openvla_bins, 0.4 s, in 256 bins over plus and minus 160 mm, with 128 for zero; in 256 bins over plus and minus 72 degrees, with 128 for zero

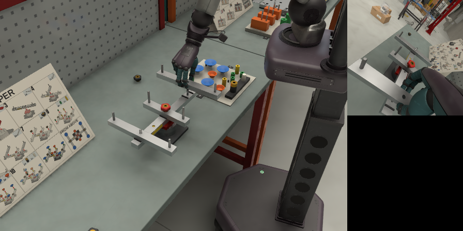R 52 -124 1315, 1 76 65, -57 54 -62, 25, tips 14 27 124, 23 66 125, 6 67 125, -10 43 56, -22 41 51. Base. Camera 909, 0 -76 -65

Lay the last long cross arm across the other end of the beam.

129 133 132 129 127 129 27 128 128 128 128 128 128 128 128 128 128 128 128 128 128 128 128 128 128
